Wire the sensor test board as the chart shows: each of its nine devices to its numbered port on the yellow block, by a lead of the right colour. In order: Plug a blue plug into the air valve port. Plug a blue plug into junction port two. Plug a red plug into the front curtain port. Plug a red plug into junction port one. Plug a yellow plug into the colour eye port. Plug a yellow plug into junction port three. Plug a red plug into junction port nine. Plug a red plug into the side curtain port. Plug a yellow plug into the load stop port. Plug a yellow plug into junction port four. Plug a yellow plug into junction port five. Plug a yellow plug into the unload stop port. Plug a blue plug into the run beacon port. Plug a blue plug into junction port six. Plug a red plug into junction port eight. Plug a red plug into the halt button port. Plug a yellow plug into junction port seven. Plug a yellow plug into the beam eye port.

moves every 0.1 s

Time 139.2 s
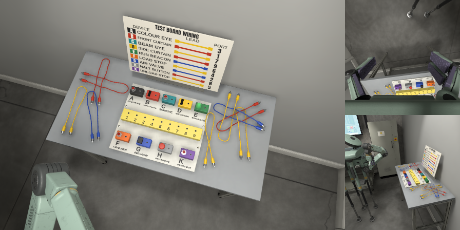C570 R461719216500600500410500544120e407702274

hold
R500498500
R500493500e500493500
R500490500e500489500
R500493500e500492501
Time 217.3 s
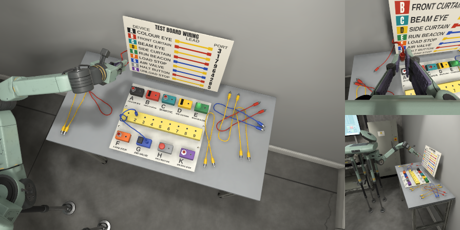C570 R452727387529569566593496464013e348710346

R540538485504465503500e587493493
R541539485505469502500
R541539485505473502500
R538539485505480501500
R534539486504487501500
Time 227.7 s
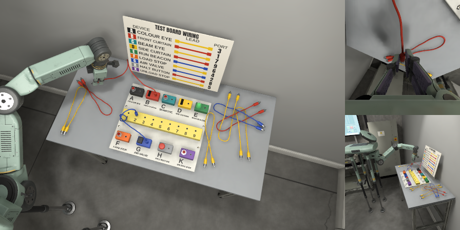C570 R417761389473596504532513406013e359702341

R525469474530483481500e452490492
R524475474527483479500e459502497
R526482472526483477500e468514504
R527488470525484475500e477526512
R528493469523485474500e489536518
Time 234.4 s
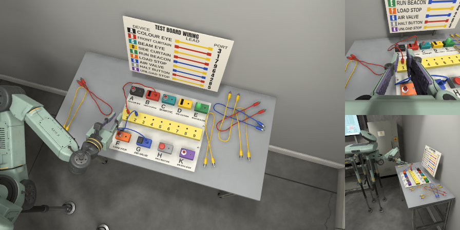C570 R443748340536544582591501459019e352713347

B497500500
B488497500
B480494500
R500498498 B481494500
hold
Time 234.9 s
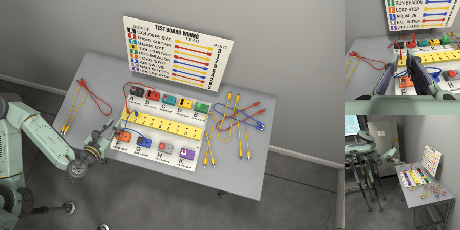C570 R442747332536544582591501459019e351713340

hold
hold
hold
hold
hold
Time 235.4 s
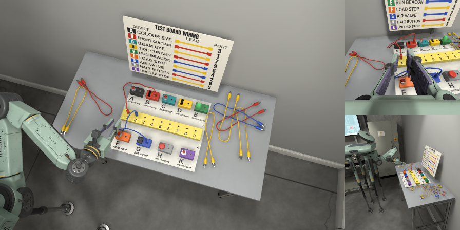C570 R442748333536544582591501460019e351713340

R490504503496501501505
R478508505490502502500
R465512507480504503500
R456516508471505505500
R452516509465506507500
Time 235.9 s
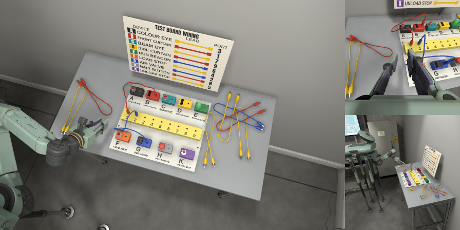C570 R425754336536572559589492455024e328727341

R453516508462506508500
R455515507460506508500e458529484
R455514506459506509500e467512483
R456512506460506511500e475497485
R455511506460506512500e483481486
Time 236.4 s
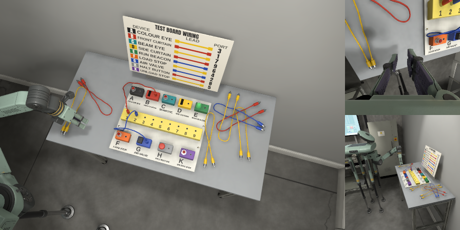C570 R400761340524596489587474458024e305740333

R452511507460505512500e490472488
R450512508462505513500e496470491
R456517507469505511500e502473495
R464522506477504509500e504479497
R475523503487502506500e503490499
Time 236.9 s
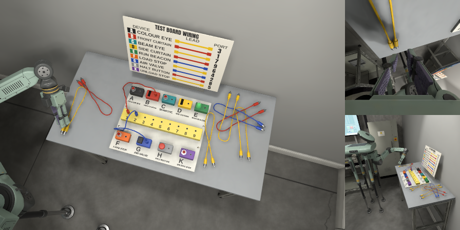C570 R377771344504577436589468468024e303727329

R486519501495501503500e501495499
R494510500e500496499
hold
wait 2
R500500500500500500500
R499500498
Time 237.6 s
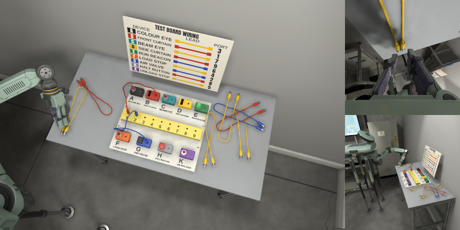C570 R375774344502575434590469468024e302726328

R492501489502499499500
R484503479504499499500
R480506475
R483510477
R491514485
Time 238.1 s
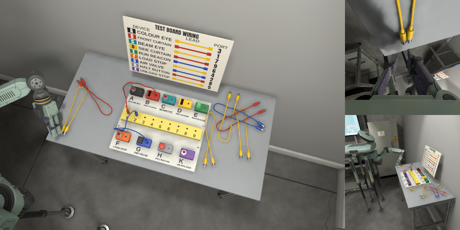C570 R367777334504578437590470468024e292725319

R500515494
R504511500
R503506501
R501502502
R500501503
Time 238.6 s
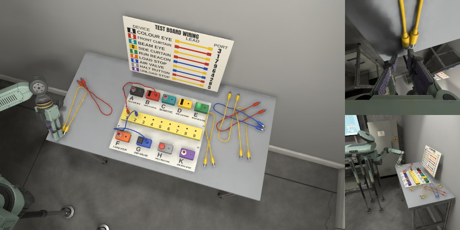C570 R367782333504577437590469468024e292728320

R496500504
R491500504
R488500505
R489499506
R494494503
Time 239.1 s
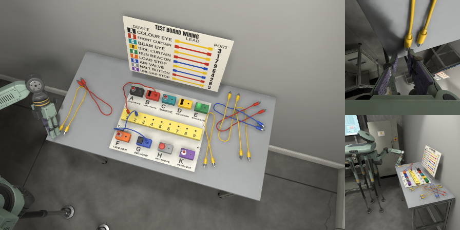C570 R363782335504577437590469468024e290728318

R500489501
R511483507
R522481515
R527488519
R525497517
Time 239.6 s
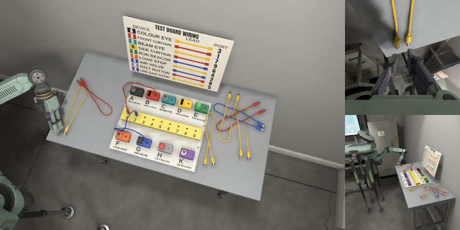C570 R371774341504577437590469468024e297725324

R515501510
R505501504
hold
R500500500
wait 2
R500500499
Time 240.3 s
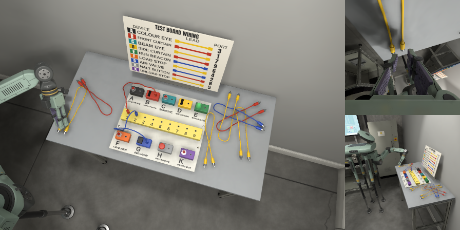C570 R375775344504577437590469468024e301725327

hold
hold
hold
R503505499500500499496
R505511499
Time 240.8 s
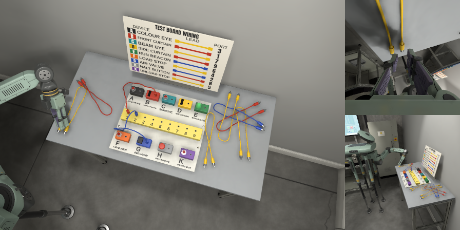C570 R375776343504577437589469468021e301726327

R505514499501500500500
R505514499
R504513499
R503510500
R501506500
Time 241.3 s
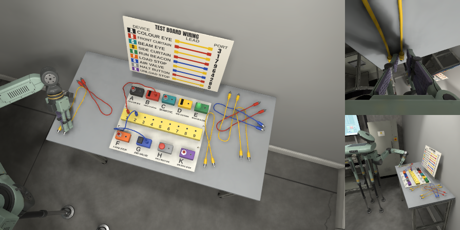C570 R378783343504578437589469468020e302729329

R499502500
hold
R499501500500500500488
hold
hold
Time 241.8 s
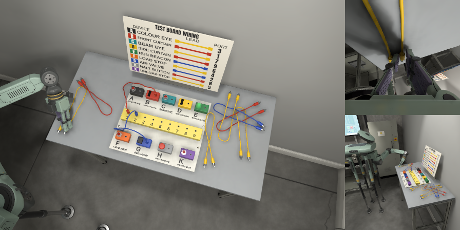C570 R377783343504578437589469468014e302729329

hold
hold
hold
R500500500500500500495
hold
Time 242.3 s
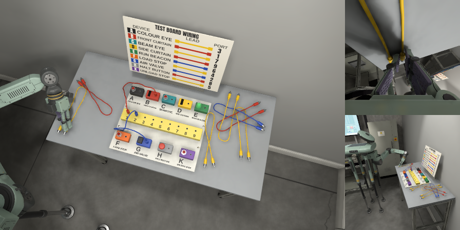C570 R377783343504578437589469468013e301729329

hold
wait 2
R498490501
R496478503502500498500
R498465507508500492500
R502458511515501486500
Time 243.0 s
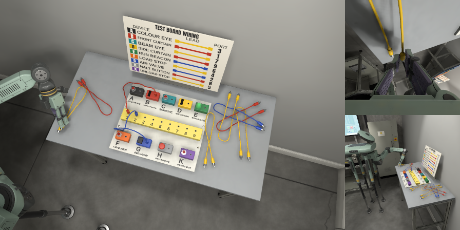C570 R377771345511583445587465464013e299725325

R506454514523502481500
R509452515529503478500
R510454516532504478500
R510456517535504479500
R511457519536504482500
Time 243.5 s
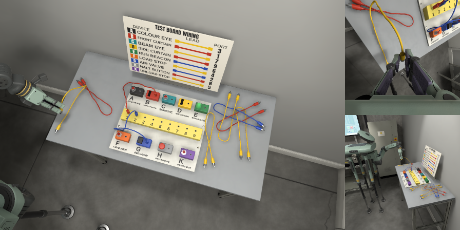C570 R381746354544590496568464436013e285722311

R512457521537504484500
R515455526539503487500
R517453530537501489500
R519453532529500491500e503495501
R520454533520500493500e511488509
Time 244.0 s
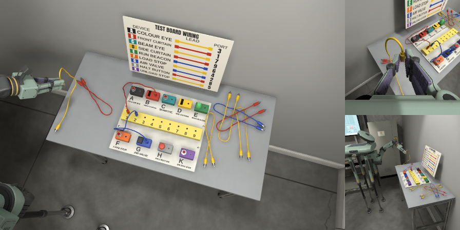C570 R390720369561565544561497421013e281723305

R518459530511500495500
R515464525506499495500
R512467519504499495500
R508471513503500496500
R506474509503500497500
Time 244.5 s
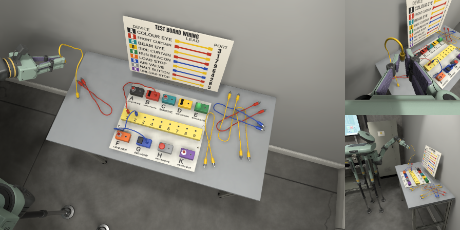C570 R397702380566556550561500420013e290716312

R504476507502500497500
R503476505502500497500
R502476504502500497500
R501477502502500498500
R501478501502500498500
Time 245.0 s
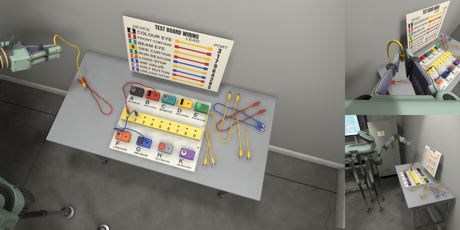C570 R398689382568551552560500420013e294712314

R501478501502499498500
R500478500502499497500
R500476499502500497500
R500474500503500497500e508497507
R500473500503500497500e511501512
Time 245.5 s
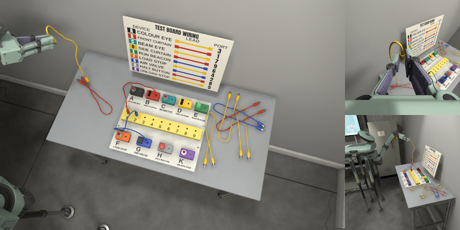C570 R399675382571545554561500421013e297708315

R500477501502500498500e509498507
R500486500501500499500e505496502
hold
hold
hold
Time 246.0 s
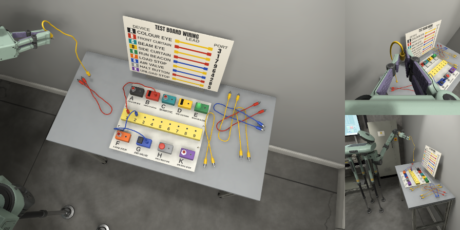C570 R399670382571544555561500421013e300707317

hold
R500500500
hold
hold
hold
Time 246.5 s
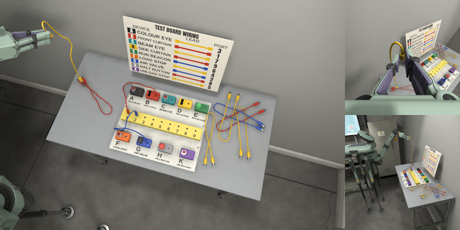C570 R399670382571544555561500421013e300707317

hold
hold
hold
hold
hold
